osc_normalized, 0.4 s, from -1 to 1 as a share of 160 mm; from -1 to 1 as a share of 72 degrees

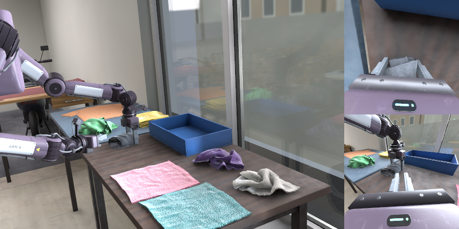R 401 24 117, 82 55 -14, 57 -82 7, 13. L 595 195 17, 0 0 -100, 2 -100 0, 75. Base. Camera 46 -1353 544, 44 87 -25, 88 -47 -8

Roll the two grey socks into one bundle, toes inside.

[0.000, 0.000, 0.000, 0.000, 0.000, 0.000, 0.77, -0.001, -0.005, 0.005, 0.000, -0.006, 0.000, 0.07, 0.000, 0.000, 0.000]
